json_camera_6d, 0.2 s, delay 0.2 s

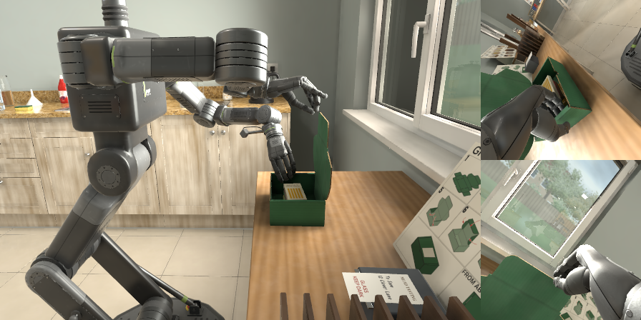R 202 -145 927, 69 71 15, 72 -64 -27, 0, tips 15 39 125, 21 51 126, 4 51 125, -12 51 122, -28 90 109. L 144 57 1134, 34 91 25, 9 -29 95, 21, tips 15 -28 124, 20 -67 125, 4 -63 125, -12 -63 122, -27 -64 109. Base. Camera 1216, -3 -96 -29
{"right": {"position": [0.202, -0.145, 0.927], "rotation": [0.098, -0.296, 0.950, 0.718, -0.640, -0.274], "gripper": 0.000, "thumb": [0.015, 0.039, 0.125], "index": [0.021, 0.051, 0.126], "middle": [0.004, 0.051, 0.125], "ring": [-0.012, 0.051, 0.122], "little": [-0.028, 0.090, 0.109]}, "left": {"position": [0.144, 0.057, 1.134], "rotation": [-0.937, 0.299, 0.183, 0.092, -0.294, 0.951], "gripper": 0.021, "thumb": [0.015, -0.028, 0.124], "index": [0.020, -0.067, 0.125], "middle": [0.004, -0.063, 0.125], "ring": [-0.012, -0.063, 0.122], "little": [-0.027, -0.064, 0.109]}, "base": [0.000, 0.000, 0.000]}

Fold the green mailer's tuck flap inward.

{"right": {"position": [0.202, -0.145, 0.927], "rotation": [0.098, -0.296, 0.950, 0.718, -0.640, -0.274], "gripper": 0.000, "thumb": [0.017, 0.058, 0.117], "index": [0.020, 0.041, 0.121], "middle": [0.005, 0.046, 0.122], "ring": [-0.012, 0.052, 0.122], "little": [-0.028, 0.090, 0.109]}, "left": {"position": [0.143, 0.057, 1.134], "rotation": [-0.937, 0.299, 0.183, 0.092, -0.293, 0.952], "gripper": 0.010, "thumb": [0.015, -0.035, 0.124], "index": [0.021, -0.063, 0.125], "middle": [0.004, -0.056, 0.125], "ring": [-0.012, -0.055, 0.122], "little": [-0.027, -0.058, 0.109]}, "base": [0.000, 0.000, 0.000]}
